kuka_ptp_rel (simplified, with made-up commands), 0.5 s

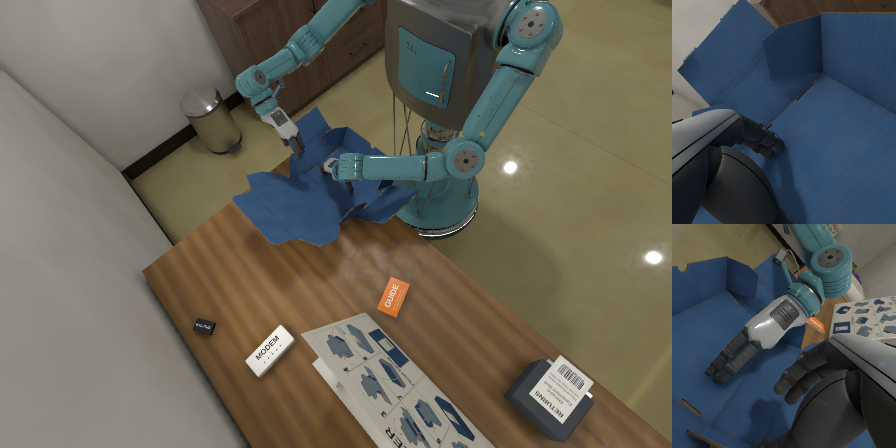R joints 55 25 -32 80 75 -89 -60, 539 -150 136, 7 2 -100, 1 100 3, 50, tips 14 9 125, 21 74 125, 4 74 125. L joints 52 10 -57 71 69 -65 -50, 481 -27 15, 1 -2 -100, 1 100 -2, 96, tips 16 9 123, 22 -106 124, 4 -106 125. Torso joints 302. Base. Camera 821 547 960, -21 -43 -88, -74 66 -14

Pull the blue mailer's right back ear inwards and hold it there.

R: PTP_REL {A1 0.87, A2 -0.65, A3 -0.49, A4 -1.57, A5 -0.16, A6 -0.46, A7 -0.91}
R: GRIP(40.9)
R: SET_thumb({thumb_x 1.2, thumb_y 11.9, thumb_z -0.3})
L: PTP_REL {A1 0.01, A2 -0.01, A3 0.01, A4 -0.07, A5 0.04, A6 0.01, A7 -0.06}
